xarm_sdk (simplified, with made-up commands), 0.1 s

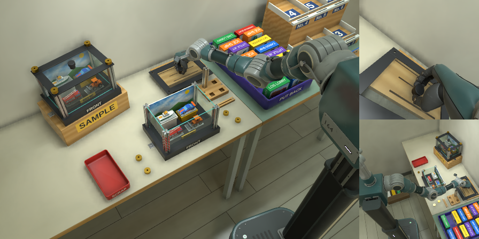R 222 -788 43, 3 -1 -100, 24 -97 2, 15, tips 14 30 124, 24 61 125, 6 60 124, -10 43 56, -22 42 51. Base. Camera 639 327 1130, -22 -59 -78, -94 34 0
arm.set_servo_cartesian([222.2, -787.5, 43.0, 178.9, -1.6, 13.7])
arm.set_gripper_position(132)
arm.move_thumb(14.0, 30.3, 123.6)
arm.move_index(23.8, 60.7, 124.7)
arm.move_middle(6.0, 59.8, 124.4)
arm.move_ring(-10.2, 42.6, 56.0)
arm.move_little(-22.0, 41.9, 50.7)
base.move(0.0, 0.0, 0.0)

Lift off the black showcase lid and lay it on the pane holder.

arm.set_servo_cartesian([221.4, -786.1, 40.1, 179.4, -1.8, 13.0])
arm.set_gripper_position(0)
arm.move_thumb(15.0, 35.3, 122.1)
arm.move_index(23.3, 57.2, 123.8)
arm.move_middle(6.0, 57.3, 123.4)
arm.move_ring(-10.6, 42.1, 55.8)
arm.move_little(-21.4, 41.1, 51.1)
